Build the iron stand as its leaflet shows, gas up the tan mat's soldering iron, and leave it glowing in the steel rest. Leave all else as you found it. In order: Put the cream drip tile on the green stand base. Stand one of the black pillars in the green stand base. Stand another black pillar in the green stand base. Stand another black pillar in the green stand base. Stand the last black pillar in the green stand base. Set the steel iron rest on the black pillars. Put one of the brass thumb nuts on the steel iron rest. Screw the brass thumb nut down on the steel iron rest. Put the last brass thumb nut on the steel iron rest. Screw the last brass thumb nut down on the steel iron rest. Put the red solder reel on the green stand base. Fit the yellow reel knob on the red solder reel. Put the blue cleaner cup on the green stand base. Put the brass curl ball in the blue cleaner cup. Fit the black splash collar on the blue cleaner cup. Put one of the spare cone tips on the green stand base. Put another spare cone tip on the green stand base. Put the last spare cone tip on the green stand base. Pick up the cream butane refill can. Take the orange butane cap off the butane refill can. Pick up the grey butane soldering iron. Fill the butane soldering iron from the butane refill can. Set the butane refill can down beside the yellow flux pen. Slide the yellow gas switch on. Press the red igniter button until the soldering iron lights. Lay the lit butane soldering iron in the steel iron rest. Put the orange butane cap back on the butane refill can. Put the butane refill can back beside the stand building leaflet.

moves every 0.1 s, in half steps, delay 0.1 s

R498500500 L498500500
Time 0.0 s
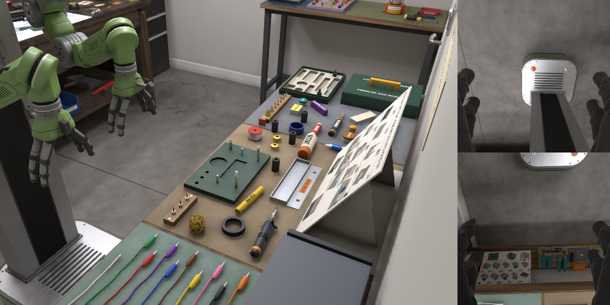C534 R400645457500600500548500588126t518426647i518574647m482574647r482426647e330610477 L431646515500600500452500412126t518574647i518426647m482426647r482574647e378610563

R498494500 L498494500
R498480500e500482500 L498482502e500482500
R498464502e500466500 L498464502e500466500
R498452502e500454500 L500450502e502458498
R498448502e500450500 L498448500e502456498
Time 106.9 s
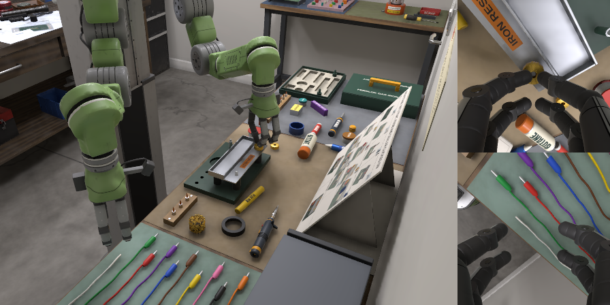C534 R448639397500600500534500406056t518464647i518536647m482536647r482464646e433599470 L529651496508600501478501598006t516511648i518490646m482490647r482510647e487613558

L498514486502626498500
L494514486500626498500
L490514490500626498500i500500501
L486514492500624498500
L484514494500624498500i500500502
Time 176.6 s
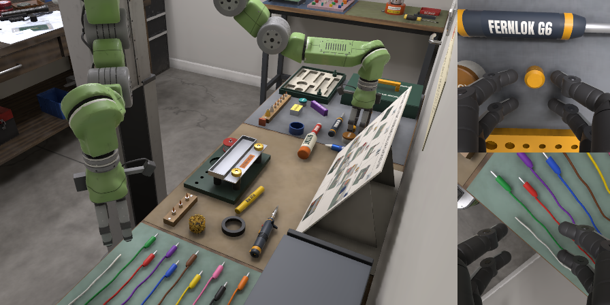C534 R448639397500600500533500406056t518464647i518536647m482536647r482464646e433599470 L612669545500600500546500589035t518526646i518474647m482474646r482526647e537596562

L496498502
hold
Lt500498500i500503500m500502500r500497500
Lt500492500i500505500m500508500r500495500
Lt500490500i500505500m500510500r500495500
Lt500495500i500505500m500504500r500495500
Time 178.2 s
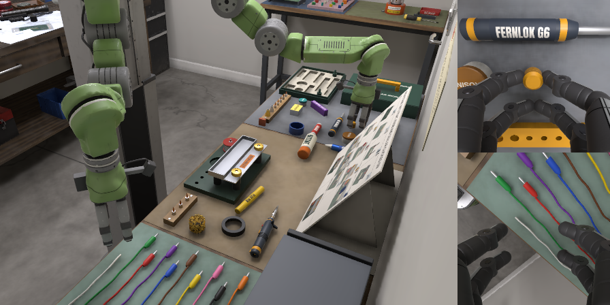C534 R448639397500600500533500406056t518464647i518536647m482536647r482464646e433599470 L609661545501600500553500585016t518515646i518483646m482494643r482508643e531600562

L402444472500574502500t500493498i500510497m500500499r500499500
L382464466502588502500t500494498i500508498m500498501r500501501
L374478462502596502500t500495498i500507498m500497501r500503501
L368488460500598502500t500496499i500505499m500496502r500504502
L368490460500600504500t500497499i500504499m500495502r500505502
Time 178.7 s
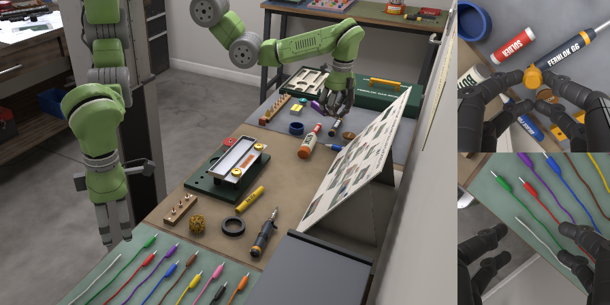C534 R448639397500600500533500406056t518464647i518536647m482536647r482464646e433599470 L582650536502600500596498529017t518515646i518482646m482492644r482510644e509610562

L368490460502600504500t500498499i500503499r500504501
L370490462502600502500m500496501r500504501
L370492462500600502500t500498499i500503499
L370492462500600502500i500504499m500499500r500501500
L368492462500600504500t500495498i500509497m500504498r500496498
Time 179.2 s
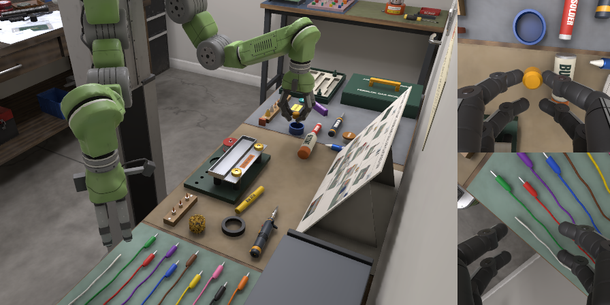C534 R448639397500600500533500406056t518464647i518536647m482536647r482464646e433599470 L551648527501600500588499452018t518515647i518481647m482487646r482515646e489611567

L368492462500600504500t500492497i500512496m500509497r500491497
L370492462500600502500t500491496i500514495m500509496r500491496
L372494462500600502500t500490496i500514495m500507497r500493497
L380506466500592502500t500492497i500511496m500502499r500498499
L394518470500582502500t500494498i500509497m500499501r500501501
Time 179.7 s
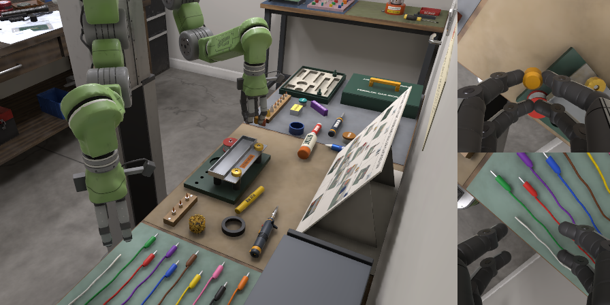C534 R448639397500600500533500406056t518464647i518536647m482536647r482464646e433599470 L515645516501600500509500400016t518515646i518482646m482494643r482508643e475607578

L422530480500560502500
L450532486500538504500i500508498m500498501r500502501
L476526494498518504500t500495499i500506498m500497501r500503501
L492516500498506502500t500497499i500505498m500496501r500504501
L498508502i500504499m500496502r500505502
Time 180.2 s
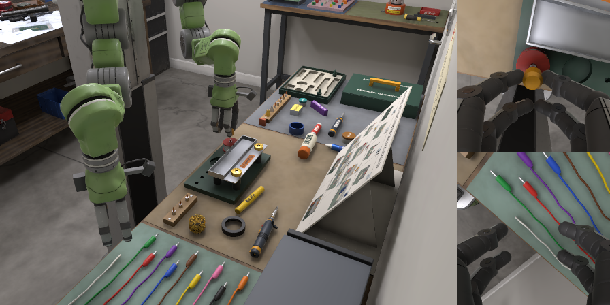C534 R448639397500600500533500406056t518464647i518536647m482536647r482464646e433599470 L500652511500600500470500405017t518515647i518482647m482492644r482510644e475610581

Lt500498499i500503499m500496501
Lt500497499
Li500505499m500499500r500500499
Lt500495498i500508497m500503499r500497498
Lt500493498i500511497m500506498r500494498
L502500502t500492497i500512496m500507497r500493498
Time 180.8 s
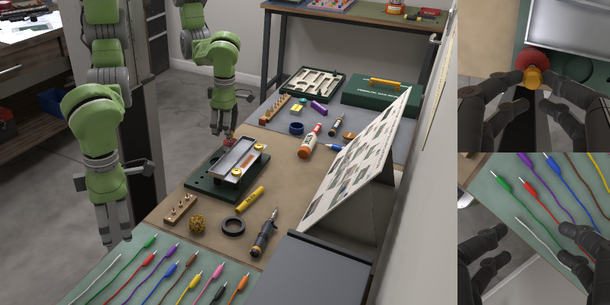C534 R448639397500600500533500406056t518464647i518536647m482536647r482464646e433599470 L500653511500600500470500405018t518515646i518482647m482488645r482513645e475610581

Lt500491496i500513495m500506497r500494498
Lt500493498i500509497m500501500r500499500
Lt500495498i500507498m500498501r500503501
Lt500496499i500505499m500496502r500505502
Lt500497499i500504499m500495502r500505502
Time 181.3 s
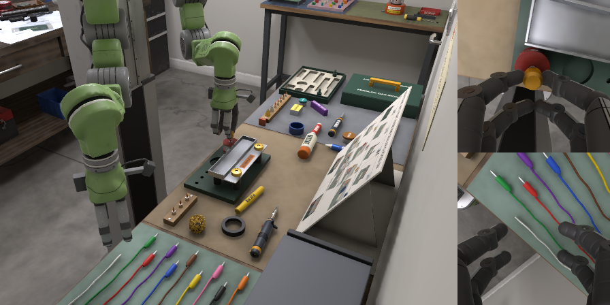C534 R448639397500600500533500406056t518464647i518536647m482536647r482464646e433599470 L500653511500600500470500405017t518515647i518482646m482493643r482509644e475610581

L500500504t500498499i500503499m500495502r500505502
Li500502499m500496501r500504501
L500502502t500498499m500497501
L502506502i500504499m500499500r500501500
L502510502t500495498i500509497m500504498r500496498
